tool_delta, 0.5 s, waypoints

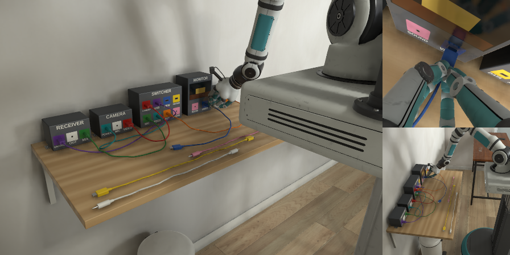R 93 365 1175, -52 69 50, 85 38 36, 5, tips 0 -7 148, 0 3 147, 5 11 147, -6 11 146, -9 -3 147. Base. Camera 1336, 0 38 93, 100 -1 0

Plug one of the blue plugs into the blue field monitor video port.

R507497507500501500550t500541460i451513438m472459444r526461448l547514442 B500500500
